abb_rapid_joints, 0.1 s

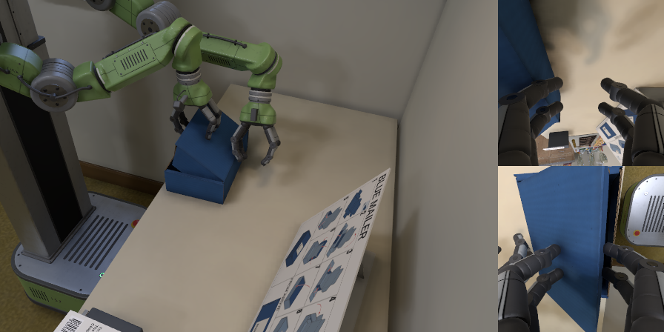R joints -31 -5 46 74 49 -139 -99, 471 21 136, 13 0 -99, -99 -3 -13, 52, tips 18 -33 147, 18 35 147, -18 35 146, -18 -33 146. L joints -6 20 35 35 58 -98 -147, 629 25 85, 10 -47 -88, 99 0 12, 48, tips 19 33 147, 18 -31 146, -18 -33 146, -18 33 146. Torso joints 735. Base. Camera 823 -787 802, -18 72 -67, 95 30 6
T_ROB_R: MoveAbsJ [-31.3,-4.6,45.9,73.5,49.0,-138.6,-99.1], vmax, fine, tool0;
T_ROB_R: g_MoveTo 52.5;
T_ROB_R: Set_thumb [18.4,-33.1,146.6];
T_ROB_R: Set_index [18.4,35.4,146.5];
T_ROB_R: Set_middle [-18.4,35.4,146.5];
T_ROB_R: Set_ring [-18.4,-33.0,146.4];
T_ROB_L: MoveAbsJ [-6.0,20.5,35.3,35.1,57.6,-98.4,-147.5], vmax, fine, tool0;
T_ROB_L: g_MoveTo 47.7;
T_ROB_L: Set_thumb [18.8,32.5,146.8];
T_ROB_L: Set_index [18.4,-31.1,146.2];
T_ROB_L: Set_middle [-18.4,-32.6,146.4];
T_ROB_L: Set_ring [-18.4,32.7,146.4];
Set_torso [734.7];
Set_base [0.0,0.0,0.0];

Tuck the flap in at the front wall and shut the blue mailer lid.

T_ROB_R: MoveAbsJ [-31.5,-4.7,45.5,74.1,48.1,-137.8,-99.4], vmax, fine, tool0;
T_ROB_R: g_MoveTo 34.2;
T_ROB_R: Set_thumb [18.4,-26.2,145.6];
T_ROB_R: Set_index [18.4,26.4,145.5];
T_ROB_R: Set_middle [-18.4,26.5,145.5];
T_ROB_R: Set_ring [-18.4,-24.1,145.5];
T_ROB_L: MoveAbsJ [-6.0,20.2,35.4,35.3,57.6,-98.3,-147.5], vmax, fine, tool0;
T_ROB_L: g_MoveTo 53.1;
T_ROB_L: Set_thumb [18.8,32.0,146.8];
T_ROB_L: Set_index [18.4,-36.8,147.2];
T_ROB_L: Set_middle [-18.4,-32.8,146.4];
T_ROB_L: Set_ring [-18.4,32.3,147.1];
Set_base [0.0,-0.1,0.0];
